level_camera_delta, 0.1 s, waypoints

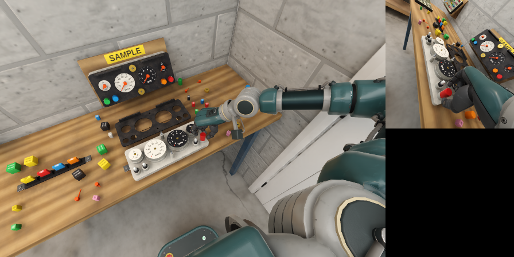R 35 539 345, -9 100 1, -98 -9 20, 19, tips 15 23 124, 16 71 125, 6 43 72, -10 40 62, -22 39 57. Base. Camera 599, 0 82 57, 100 0 0

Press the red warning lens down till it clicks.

R500500500500500499499t500500500i499500500m500500501r500500504l501501502 B500501500
